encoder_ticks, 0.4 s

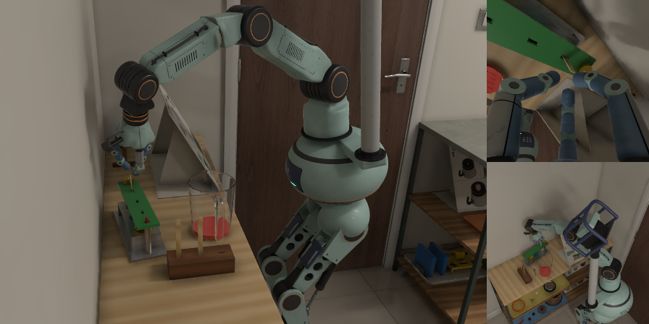R joints -29 46 59 -23 74 112, 571 230 173, 7 -31 -95, 24 -92 32, 17, tips 0 -20 147, 14 8 146, -12 8 146. Torso joints 269. Base. Camera 576 1390 697, -22 -89 -41, -97 23 3
1721,2570,2721,1791,2890,3318,17,0,-20,147,14,8,146,-12,8,146,269,0,0,2048

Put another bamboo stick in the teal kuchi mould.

1623,2504,2849,1755,2787,3179,22,0,-19,147,17,10,146,-15,9,146,269,0,0,2048
